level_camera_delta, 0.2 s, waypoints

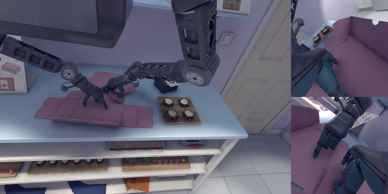R -108 600 698, -14 99 1, -99 -14 2, 30, tips 16 16 107, 16 77 107, 6 44 74, -10 40 66. L -184 610 618, 2 100 6, -100 1 5, 71, tips 15 13 122, 15 -101 125, 6 -44 74, -10 -40 66. Base. Camera 624, 8 64 76, 99 -13 0

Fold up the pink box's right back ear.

R493520499500500500499t500501500i500500500m500500500r500500500 L497510498500500500485t498493501i501507501m500500501r500500500 B500500500
